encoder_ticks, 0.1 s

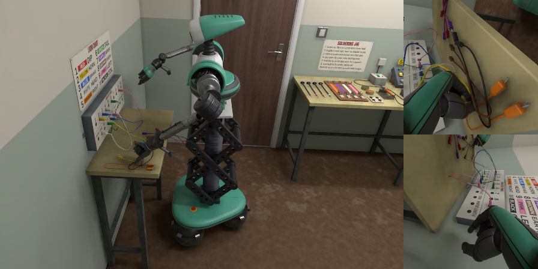R joints 72 93 -84 118 127 -24 -113, 479 -297 979, 75 0 -66, 0 100 1, 11, tips 15 29 124, 15 65 125, 6 44 74, -10 40 66, -22 39 60. L joints 53 98 -93 120 108 -3 -108, 376 370 822, 65 25 -72, -17 97 19, 0, tips 15 -40 125, 17 -51 126, 6 -45 63, -10 -43 56, -22 -42 51. Torso joints 289. Base. Camera 35 1625 1768, 1 -85 -52, -100 -3 4
2862,3108,1095,3392,3495,1777,757,11,15,29,124,15,65,125,6,44,74,-10,40,66,-22,39,60,2645,3167,985,3411,3278,2014,822,0,15,-40,125,17,-51,126,6,-45,63,-10,-43,56,-22,-42,51,289,0,0,2048

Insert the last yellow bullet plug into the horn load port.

2821,3111,1141,3395,3497,1776,760,10,15,29,124,15,64,126,6,43,73,-10,40,66,-21,39,60,2737,3179,898,3422,2984,2015,1115,0,16,-48,122,18,-44,123,6,-44,64,-10,-43,57,-21,-42,51,287,0,0,2048
